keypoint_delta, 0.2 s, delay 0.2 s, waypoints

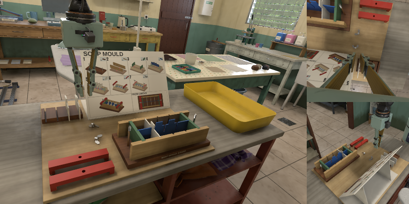R -217 310 659, 2 100 0, -88 2 -47, 18. Camera 484, 6 45 89, 99 -13 0

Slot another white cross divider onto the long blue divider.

R421529532496500501496499501
